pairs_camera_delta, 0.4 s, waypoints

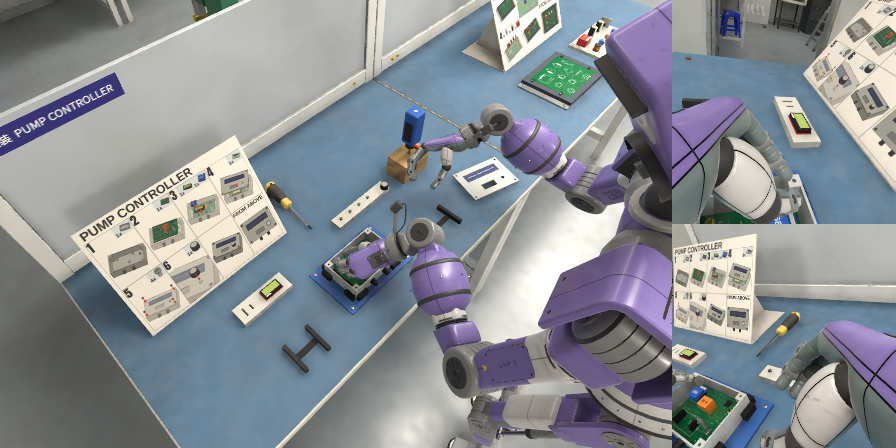R 221 -111 1130, -34 92 21, -87 -39 31, 40, tips 15 19 124, 21 74 125, 4 74 125, -12 75 122. L 16 81 1095, -51 4 86, 69 -58 44, 3, tips 15 -34 124, 16 -59 125, 6 -44 74, -10 -40 66. Base. Camera 1006, -2 -60 -80

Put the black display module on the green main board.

R: position x=+0 y=+0 z=+0 grip=+1 thumb thumb_x=+0 thumb_y=+0 thumb_z=+0 index index_x=+0 index_y=+0 index_z=+0 middle middle_x=+0 middle_y=+0 middle_z=+0 ring ring_x=+0 ring_y=+0 ring_z=+0 | L: position x=-133 y=+72 z=-46 rotation rx=-0.1 ry=-0.3 rz=+0.2 grip=+37 thumb thumb_x=+0 thumb_y=+26 thumb_z=+0 index index_x=+0 index_y=-27 index_z=+0 middle middle_x=+0 middle_y=+0 middle_z=-1 | base forward=+0 left=+0 turn_left=+0.0
